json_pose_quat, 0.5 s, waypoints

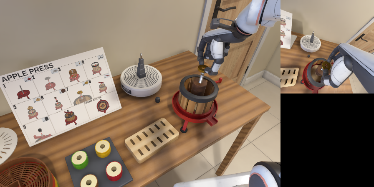R 518 -14 267, -10 14 -98, 99 -1 -10, 19, tips 24 38 155, 25 93 156, 9 64 89, -14 60 80, -31 60 73. Base. Camera -38 317 711, 72 -11 -69, -15 -99 0
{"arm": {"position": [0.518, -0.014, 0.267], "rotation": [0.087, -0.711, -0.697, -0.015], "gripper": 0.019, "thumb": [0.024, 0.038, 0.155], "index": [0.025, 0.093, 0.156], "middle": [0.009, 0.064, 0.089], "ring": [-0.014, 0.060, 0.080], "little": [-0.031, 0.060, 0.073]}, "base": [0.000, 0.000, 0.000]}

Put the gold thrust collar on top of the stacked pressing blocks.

{"arm": {"position": [0.519, -0.015, 0.257], "rotation": [0.088, -0.712, -0.697, -0.016], "gripper": 0.003, "thumb": [0.026, 0.051, 0.150], "index": [0.026, 0.082, 0.152], "ring": [-0.014, 0.061, 0.080]}}
